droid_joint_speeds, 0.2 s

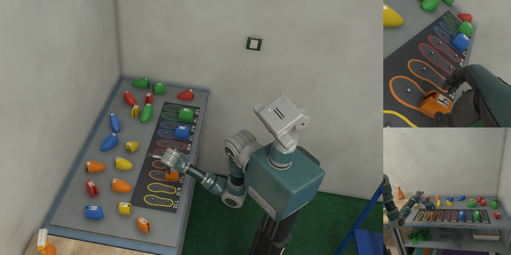R joints -10 0 60 114 -29 -96 68, 113 -534 106, -1 -2 -100, -69 -73 2, 42, tips 15 18 124, 23 75 126, 6 75 126, -10 42 58, -22 41 52. Torso joints 902. Base. Camera 813 461 1519, -46 -57 -68, -81 58 7

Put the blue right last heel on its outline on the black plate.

[0.27, 0.13, -0.33, 0.03, -0.19, -0.20, 0.11, 0.47, -0.001, -0.022, 0.000, 0.000, 0.028, 0.000, 0.000, 0.029, -0.005, 0.000, -0.006, 0.019, 0.005, -0.007, 0.019, 0.003, 0.000, 0.000, 0.00]
